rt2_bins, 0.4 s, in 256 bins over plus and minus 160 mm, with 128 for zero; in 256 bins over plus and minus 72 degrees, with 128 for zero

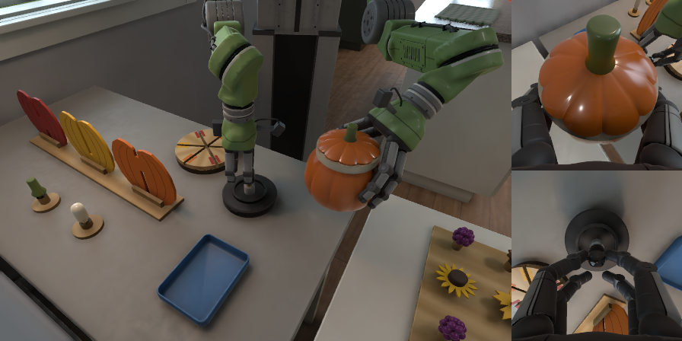R 425 -116 80, 0 0 -100, 100 4 0, 22, tips 18 -19 147, 18 20 147, -18 16 146, -18 -16 146. L 510 90 173, 29 -63 -72, -90 -43 0, 123, tips 19 70 147, 18 -69 146, -18 -67 147, -18 67 147. Base. Camera 923 -36 528, -75 -7 -66, -9 100 0

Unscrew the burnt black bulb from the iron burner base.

0 130 128 128 128 128 143 246 128 141 123 128 112 121 128 112 122 128 144 122 128 128 128 128 128 128 37 128 128 128 128 128 128 128 128 128 128 128 128 128 128 128
